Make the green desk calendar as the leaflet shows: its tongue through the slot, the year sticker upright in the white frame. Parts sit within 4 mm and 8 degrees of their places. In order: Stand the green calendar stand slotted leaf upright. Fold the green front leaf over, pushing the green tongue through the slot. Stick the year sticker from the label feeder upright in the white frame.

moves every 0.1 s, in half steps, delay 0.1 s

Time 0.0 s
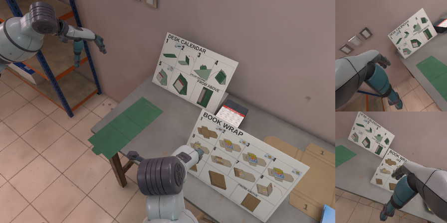C554 R518681318500600500567499575119t521486652i530630654m506630655e514688202 L419671447501600501434501425119t522514652i530370654m506370654e305680420

hold
R500494500 L500494500e507506501
R498480499e501498511 L498480499e522512502
R498462499e502492517 L500462497e533510501
R498450499e501482521 L500448497e540500499
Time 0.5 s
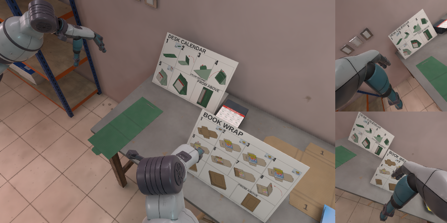C554 R518680318501600501567499575119t521486652i530630654m506630655e514688203 L419669447501600501434501425119t522514652i530370654m506370654e307682420

R500442500e499468517 L500440500e539488496
R500444500501500498500e498462514 L500442500502500501500e535480495
R500450500e498464509 L500452500e525476495
R500456500e498464506 L501456498e521476494
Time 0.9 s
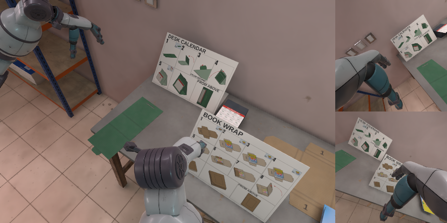C554 R518667318501600501567498574119t521486652i530630654m506630655e514682206 L419657447501600501434502425119t522514652i530370654m506370654e315680420

R500456500e498460506 L503456500e524474494
R502456501e498460506 L502456501e526478493
R502462501499500502500e498464506 L502462501e526484493
R502474501e497468500 L502476501e522490492
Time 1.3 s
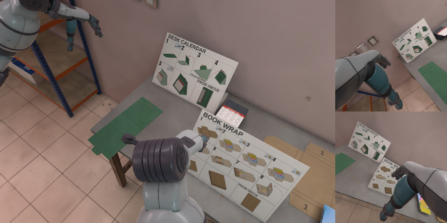C554 R518659318501600501567498575119t521486652i530630654m506630655e513675207 L419648447501600501434501425119t522514652i530370654m506370654e319675419

Le521504494
L502502501
hold
hold
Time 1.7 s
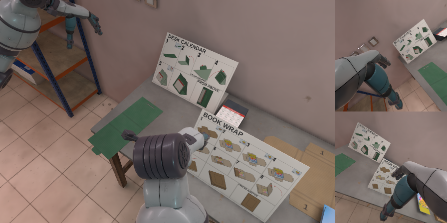C554 R518657318500600501567499575119t521486652i530630654m506630655e513671207 L419646447501600501434501425119t522514652i530370654m506370654e323675418

R500498500
hold
B500498498
B499493494
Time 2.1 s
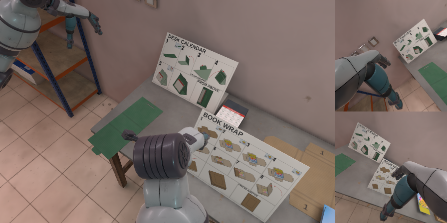C554 R518657318500600501567499575119t521486652i530630654m506630655e513671207 L419646447501600501434501425119t522514652i530370654m506370654e323675418

B497485487
R504500495500500500500 B495477480
B493471474
B493467470
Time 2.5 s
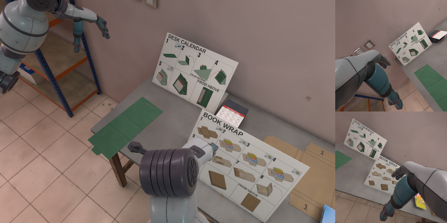C554 R524656307501600500570499572119t521486652i530630654m506630655e515671198 L430646440501600500431501428119t522514652i530370654m506370654e331675414

B492465468
R499500502 B492465469
B493468471
B494472475
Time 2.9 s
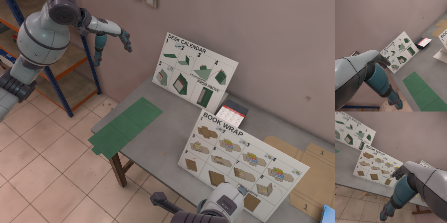C554 R537657278501600501576499566119t521486652i530630654m506630655e518671172 L455646419501600501425501434119t522514652i530370654m506370654e354675403

B496478480
B497486487
hold
hold
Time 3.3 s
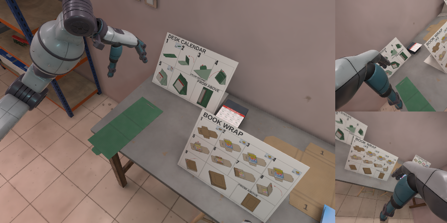C554 R544657261500600501579499562119t521486652i530630654m506630655e519671154 L469646405501600501422501438119t522514652i530370654m506370654e369675394

hold
hold
hold
hold
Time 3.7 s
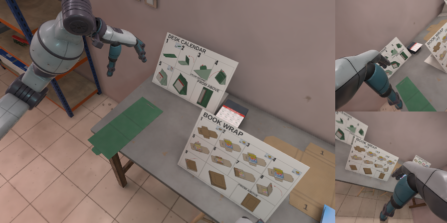C554 R543656263501600500579499562119t521486652i530630654m506630655e518671154 L468646407501600501422501438119t522514652i530370654m506370654e368675394

hold
hold
hold
Rm500499500
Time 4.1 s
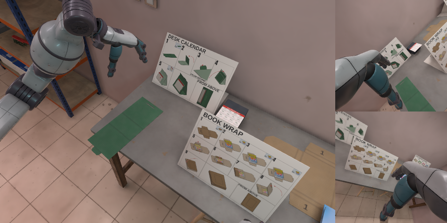C554 R543657262501600500579499562119t521486652i530630654m506630655e518671154 L468646407501600501422501438119t522514652i530370654m506370654e369675394

Ri497500500m500482500
Ri494500500m500450485
Ri493500499m502433457
Rm503446442
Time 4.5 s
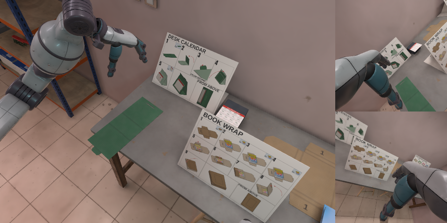C554 R543657262501600500579499562104t521486652i526629653m505594647e518671154 L468646407501600501422501438119t522514652i530370654m506370654e369675394

Ri497501500m503475455
hold
Rm500499494
hold
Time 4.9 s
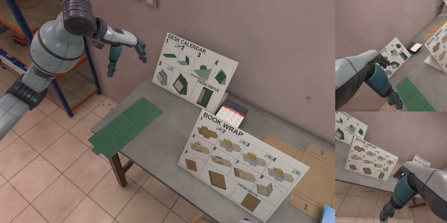C554 R543657262501600500579499562085t521486652i522629653m509555594e518671154 L468646407501600501422501438119t522514652i530370654m506370654e369675394

hold
R497502505502500501500
R493504512504500505500
R487506523508498507500e501502503
R480508530510498510500e502500505
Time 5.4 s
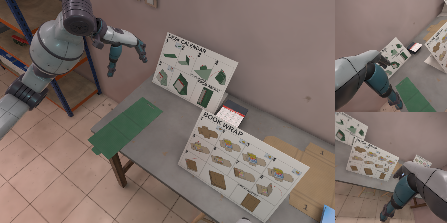C554 R542657264499600502579500562085t521486652i522628653m508555593e519671154 L468646407501600501422501438119t522514652i530370654m506370654e369675394

R473512540513498514500e502502508
R466514547517500519500e502504508
R459514555519500523500e502504508
R452514560522500526500e503506511
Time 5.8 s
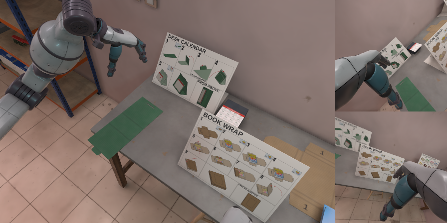C554 R536659273489599512578502562085t521486652i522628653m508555593e519672155 L468646407501600501422501438119t522514652i530370654m506370654e369675394

R444512567525500533500e503508511
R435510569526500540500e504510514
R429508572527502545500e503510511
R421504575526504552500e504512514
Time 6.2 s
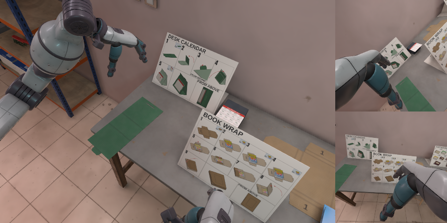C554 R523661287466590526577510564085t521486652i522628653m508555593e520673158 L468646407501600501422501438119t522514652i530370654m506370654e369675394

R415498576526506559500e504512514
R412492574525508565500e504512518
R411486571524510571500e503516515
R413476568520510578500e504514518
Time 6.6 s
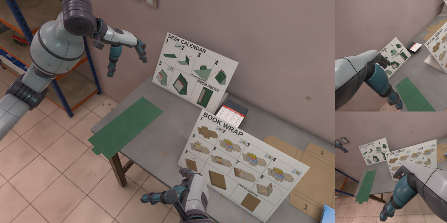C554 R505660302436565542572529563085t521486652i522628653m508555593e521675162 L468646407501600501422501438119t522514652i530370654m506370654e369675394

R415472564515512587500e504516518
R423466562511514594500e504518518
R432462558506514598500e503518515
R445460556501514604500e503520523
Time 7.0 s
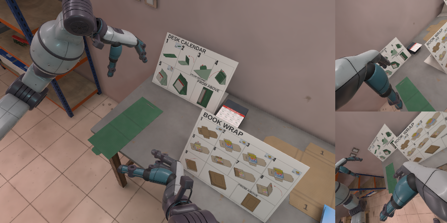C554 R487652316416515552550560562085t521486652i522628653m508555593e522678166 L468646407501600501422501438119t522514652i530370654m506370654e369675394

R460458553495516610500e503520520
R477460549491516617500e501522519
R494464543486516621500e499520513
R511472534483514619500e498518508
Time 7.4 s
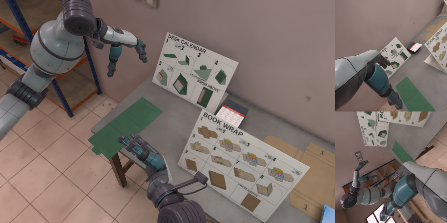C554 R480641327433458561499582557085t521486652i522628653m508555593e522681170 L468646407501600501422501438119t522514652i530370654m506370654e369675394

R525480521482512612500e497514494
R535486508485512604500e495512485
R543496497484514597500e492510477
R547500490484514590500e492508470
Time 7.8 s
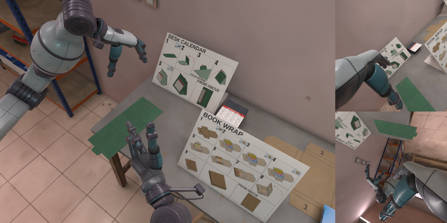C554 R487636331483432571445567550085t521486652i522628653m508555593e522684170 L468646407501600501422501438119t522514652i530370654m506370654e369675394

R551506487484514585500e492504470
R552512490484516585500
R550524501479516589500
R548536513477516597500
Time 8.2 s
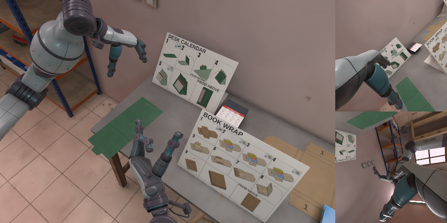C554 R500638329529445578420530551085t521486652i522628653m508555593e520684164 L468646406501600501422501438119t522514652i530370654m506370654e369675394

R541544525475516601500e507496525
R529552535474516603500e511498541
R515554538473516600500e513492554
R502556538475518596500e514488556
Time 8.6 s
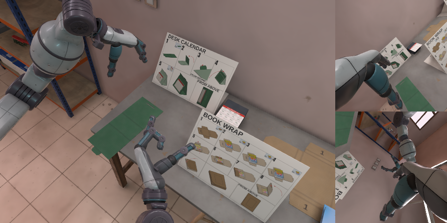C554 R509649335561492579421482559085t521486652i522628653m508555593e522684168 L468646407501600501422501438119t522514652i530370654m506370654e369675394

R492556535476520590500e513484558
R483556530478520584500e511484557
R476554523479520578500e510484556
R470552517477522572500e509482553
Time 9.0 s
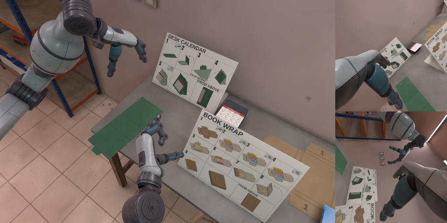C554 R507663341559543568451452573085t521486652i522628653m508555593e524681179 L468646407501600501422501438119t522514652i530370654m506370654e369675394

R465550512478524568500e507482557
R464546507479524562500e504480553
R461544503478524554500e504482550
R463536500479524550500e503480543
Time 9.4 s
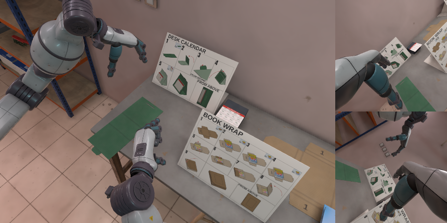C554 R499675342542575551488449585085t521486652i522628653m508555593e525678190 L468646407501600501422501438119t522514652i530370654m506370654e369675394

R464534495479524545500e501482542
R465532494480524539500e502484538
R467528493481522533500e501484539
R470524492483520530500e500484532
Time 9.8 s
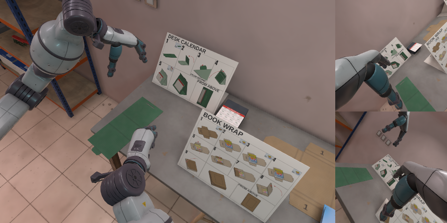C554 R491682341523591535516461591085t521486652i522628653m508555593e526675198 L468646407501600501422501438119t522514652i530370654m506370654e369675394

R475520491483520525500e500486528
R478514490486518520500e499488527
R480514491488514516500e498492524
R483512493490512513500e500492516
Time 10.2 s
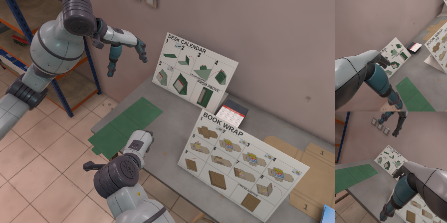C554 R486686338511597523534474591085t521486652i522628653m508555593e525673204 L468646407501600501422501438119t522514652i530370654m506370654e369675394

R487506495492508509500
R491506495494506506500
R495502497496504502500
hold
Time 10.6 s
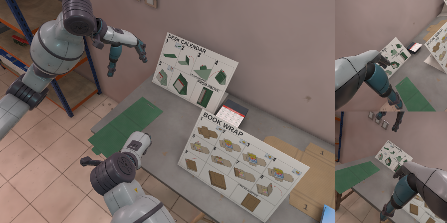C554 R483688337506598518540481590085t521486652i522628653m508555593e525672207 L468646407501600501422501438119t522514652i530370654m506370654e369675394

hold
hold
R489512519500498500500t500503501i500496501 L488524516487492502500t500497501i500503501m500503500e471496507
R478524538502496501500t500507501i500493501 L478546536476486502500t500494501i500507501m500507500e442490513
R470532552501494498500t500510501i500491501 L467560550469482503500t500490501i500510501m500510500e429486515
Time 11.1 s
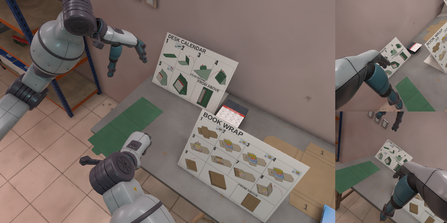C554 R483688338506598518541481589084t521487652i522627654m508555593e525671208 L468647407501600499423500437119t522513652i530371654m506370654e368675395

R471532555501494498500t500511500i500493499 L465562554467482502500t500489501i500510500m500511500e429490512
R471530550503494499500t500510500i500495498 L466560547466480504500t500489500i500509500m500511500e445500508
R473530547503496499500t500510500 L468560544467480502500t500490500i500510500m500511500e459516504
R473528547503496499500t500510500i500496499 L471560543467480502500t500490500i500510500m500511500e461514503
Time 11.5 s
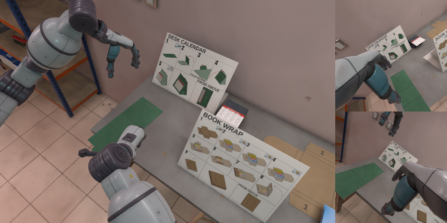C554 R477695348506598519537481591063t522500653i522613656m508555593e523675218 L461659416500597477431483429096t522500654i530384655m506383654e354673397

R474530550503494499500t500511500i500493500 L469560547469480503500t499490500i500511500m500511500e457508503
R471532550503494499500t500512500i500491500 L466562547469482503500t500489500i500510500m500511500e467512502
R471530550t500511500i500489500 L465562545469482503500t500490500i500511500m500511500e475524500
R472528549503496499500t500511500i500489500 L468562544469482503500t500491500i500511500m500511500e480526498
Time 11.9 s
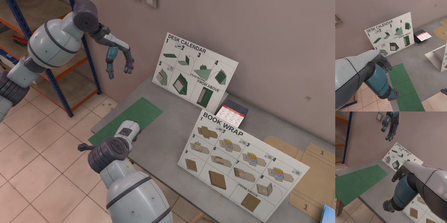C554 R472701358506598520533479592047t522513653i522605655m508555593e521679227 L456671424502589455441465427070t521488654i530397655m506397654e347675397

R473532547503494499500t500509500i500489500 L468562544468480505500t500491500i500511500m500511500
R474530550504494498500t499509500i500489500 L468560544469480503500t500491500i500511500m500511500
R472532549503496499500t500508500i501489500 L466562543469482503500t500491500i500511500m500511500
R472530549503496499500t500509500i501489500 L466562543469482503500t500490500i500506500m500505500
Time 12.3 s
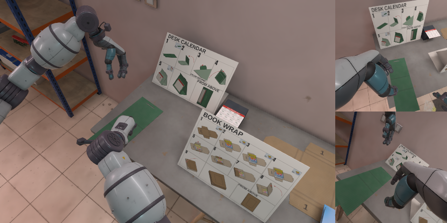C554 R466707368506598521530478593028t521525653i522592655m508555593e517682236 L449683432508577437452447430045t521477654i530411655m506411655e344680397

R472530549503494499500t500508500i500495500e482514540 L468562544468482505500t500489500i500506500m500505500
R475532548t500503500i500496500e482510540 L469564542469482506500t500498499i500504499m500502499
R475534548503496499500t500499500i499500500 L471564539470482504500t501492498i500510498m500506499
R473532547503496499500t500502499i500495499m500500499 L475564536470480504500t500499500i500501500m500502500
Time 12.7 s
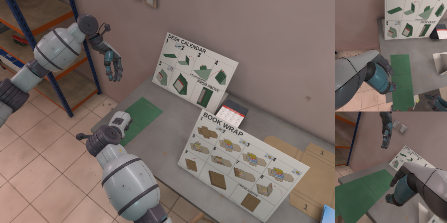C554 R461713378506597522527477593015t521533653i523583655m508555593e513685245 L443695440514561422461431439026t522466653i530420655m506419654e343685396

R474536545503496499500t500501500i500499500m500500499 L479566534469480503500t500497500i500501500m500499500
R473538544503496499500t500502500i500498500 L486568529469482503500t500491498i500504499m500502499
R475538543503496499500t501505499i501496499m500500498 L494572522469482506500t499499500i500498500m500500501e522516494
R477538544503496499500t500501500i500501500m500500501 L513576510469482506500t500498500i500501500m500501500
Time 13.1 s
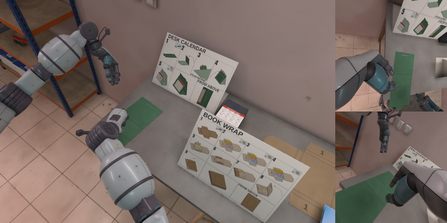C554 R455720387505597524524476594013t521534653i523581655m508554592e508690253 L439707446524543413470418451020t522462653i530424654m506420654e345690396

R478540543503496499500 L528574500470482504500t500505502i500496501m500499501
R479540537501496498500i499503501e477518528 L533564491476486502500t500503501
R482532531e482510524 L528548491483490502500
R488518521 L517526494492494502500i500499500
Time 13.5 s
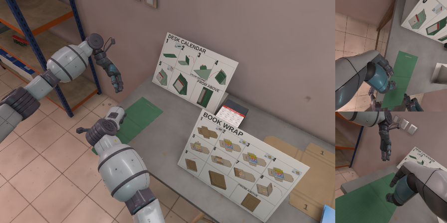C554 R451728396505597524522475594012t522535653i523581655m508554593e503694259 L444721447534525409477409466021t522462653i530422654m506421654e352695394

R491510511 L509514496496496502500
R498504503
hold
R500502500 L500502500
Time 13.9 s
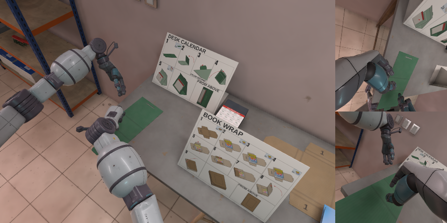C554 R449731399506597524521475594012t522535653i523582655m508554593e501695262 L446724446536522409479407470022t521463653i530421654m506421655e355696393

hold
hold
hold
R495516502 L503504490
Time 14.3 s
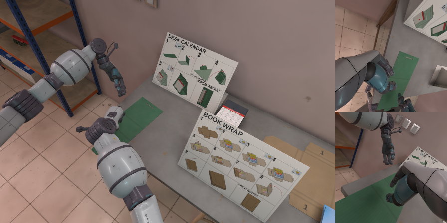C554 R449731399506597525521475594012t522535653i523582655m508554593e501695262 L446725446536522409479407469022t521463653i530421654m506421655e355697393

R492532502 L506508481
R492546502 L506510478
R496540502e496520495 L503506486
R498532499e498514496 L500504491
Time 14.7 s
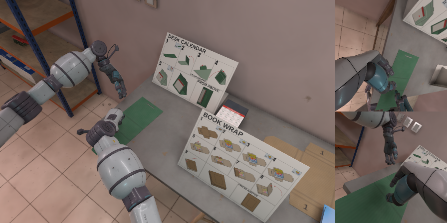C554 R448737399505597524521475594012t522535653i523582655m508554593e500699262 L447726442536522409480407469022t521463653i530421654m506421655e352699393

R498518496e500510496 L501500494
R490510485e503510490
R481504473e505508487
R478504469t500497501e506508485
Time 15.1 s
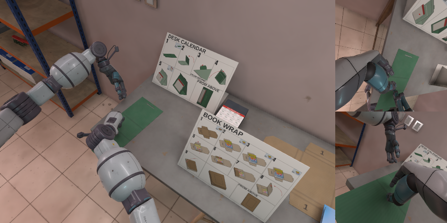C554 R447741398505597525521475594010t521537652i523582655m508554593e500701261 L447726441536522409479407469022t521463653i530421654m506421655e351700393

R481502473t500496501e507506488
R488492484500500500500e506498494
R492480491t500495501e505490498
R488468481500502500500t500497501e505486498
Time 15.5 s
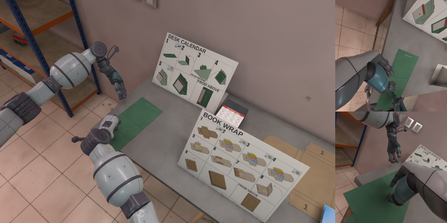C554 R443740393506597525521474594013t521535653i523582655m508554593e501702259 L447726441536522409479407469022t521463653i530421654m506421655e351700393

R472466464500506500500t501500500e506488497
R457474446503510499500t500501500
R449490439503510499500
R453502446501510498500t500501500
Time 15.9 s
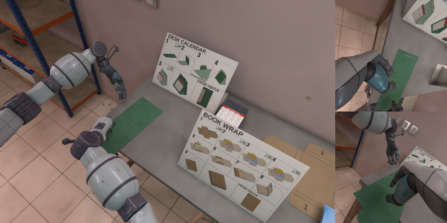C554 R438734385507596526525473593014t521534654i523582655m508554593e502700258 L447726441536522409479407469022t521463653i530421654m506421655e351700393

R464504459498508499500e495510502
R478502474e499500502
R489500487498502499500
R495502493
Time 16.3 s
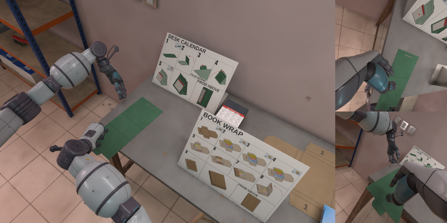C554 R431734378508596526529472592013t521534654i523582655m508554593e501703258 L447726441536522409479407469022t521463653i530421654m506421655e351700393

R497500498
hold
hold
R515496518500498500500 L502500501
R528492536500496500500
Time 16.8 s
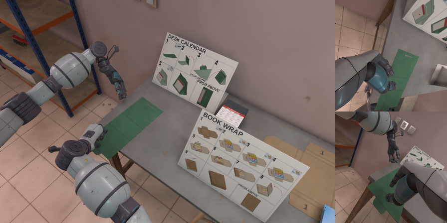C554 R431735377509596526529473592013t521534654i523582655m508554593e501703258 L447726441536522409479407469022t521463653i530421654m506421655e351700393

R538490547499494502500e504480505 L503498499
R536490546499494502500e503478506 L502500501
R536488546500494500500e503480506
R536488546500494500500e500484509
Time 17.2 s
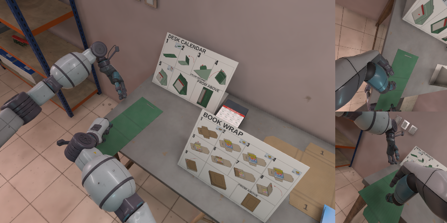C554 R437733385507597525527474593013t521534654i523582655m508554593e502700259 L448726441536522409479407469022t521463653i530421654m506421655e351700393

R536490546500494500500e500484509 L500498500
R536492546501494503500e501484507
R531506538502494501500
R524522530500496500500
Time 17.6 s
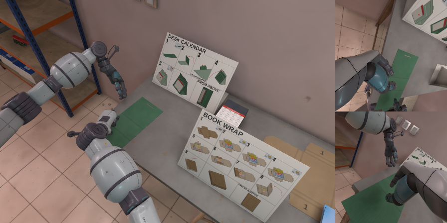C554 R444731394506597525523475594013t521534654i523582655m508554593e501696261 L448726442536522409479407469022t521463653i530421654m506421655e351700393

R512542516
R505550507 L500500500
R500542500
R498524496
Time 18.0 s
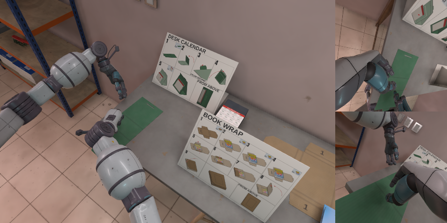C554 R447738398505597524521475595013t521534654i523582655m508554593e500699262 L448726442536522409479407469022t521463653i530421654m506421655e351700393

R492508486
R484504475e507504488
R480504470e508504486
R483500474e506502490
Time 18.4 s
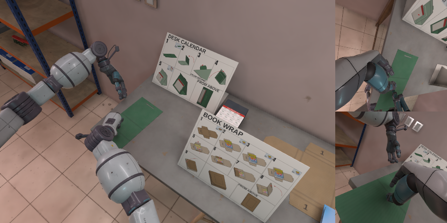C554 R446740396505597525521475594011t521537653i523582655m508554593e500702260 L448726442536522409479407469022t521463653i530421654m506421655e351700393

R488492484500500500500t500497500e503500495
R493480492e504490500
R485468482500504500500t500499500e504486500
R471464465500506500500e505488498
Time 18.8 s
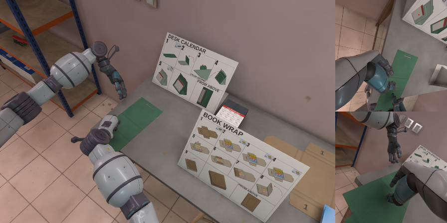C554 R443739393506597525521474594013t521535653i523582655m508554593e501702259 L448726442536522409479407469022t521463653i530421654m506421655e351700393

R456474448503508499500t500501500e503500495
R449490439501510498500e498514495
R454500444501510498500e494516499
R465502457500508500500e495512502
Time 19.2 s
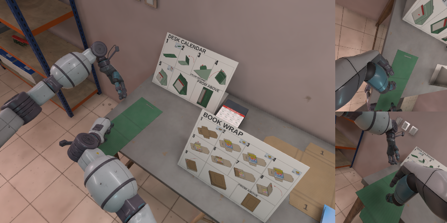C554 R436734383507596526526473593013t521535653i523582655m508554593e502702258 L448726441536522409479407469022t521463653i530421654m506421655e351700393

R478504474500506500500
R487504486
hold
R498500499
